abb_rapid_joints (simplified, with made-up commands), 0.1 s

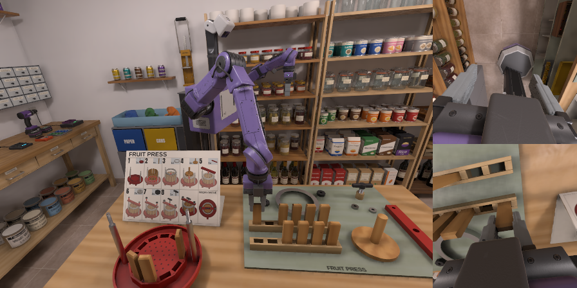R joints 133 9 -27 101 36 -40 31, 452 -450 116, 0 0 -100, -92 -40 0, 29. L joints 159 75 49 121 -15 -132 104, 375 320 381, 0 0 -100, 22 -97 0, 94. Torso joints 836. Base. Camera 642 -1009 625, -48 78 -40, 87 49 -7
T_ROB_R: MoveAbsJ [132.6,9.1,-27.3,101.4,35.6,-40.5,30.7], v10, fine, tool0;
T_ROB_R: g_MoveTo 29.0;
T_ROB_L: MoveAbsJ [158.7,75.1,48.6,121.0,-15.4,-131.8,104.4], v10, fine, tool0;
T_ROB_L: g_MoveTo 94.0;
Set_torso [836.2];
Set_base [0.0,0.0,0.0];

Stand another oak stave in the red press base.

T_ROB_R: MoveAbsJ [137.0,7.7,-28.9,103.1,34.9,-43.9,31.4], v200, fine, tool0;
T_ROB_R: g_MoveTo 1.2;
T_ROB_L: MoveAbsJ [158.9,75.4,48.5,121.1,-15.3,-132.1,104.5], v20, fine, tool0;
